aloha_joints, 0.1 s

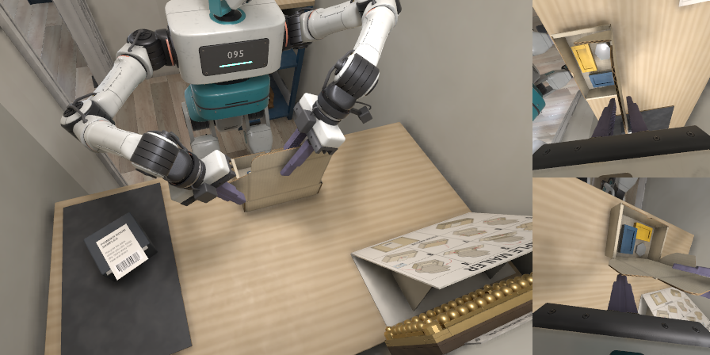R joints 90 32 -66 72 -73 92 -137, 551 -99 159, -1 53 -85, -1 85 53, 0. L joints 130 18 -121 71 -30 73 128, 520 23 209, -1 -42 -91, 100 -1 0, 25. Torso joints 227. Base. Camera 867 -168 751, -50 21 -84, 31 95 6
[2.262, 0.312, -2.115, 1.232, -0.525, 1.276, 2.234, 0.20, 1.579, 0.561, -1.148, 1.252, -1.271, 1.610, -2.393, 0.00, 0.227, 0.000, 0.000, 0.000]

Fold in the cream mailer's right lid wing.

[2.254, 0.310, -2.117, 1.242, -0.530, 1.258, 2.237, 0.20, 1.579, 0.561, -1.148, 1.251, -1.271, 1.610, -2.393, 0.00, 0.227, 0.000, 0.000, 0.000]
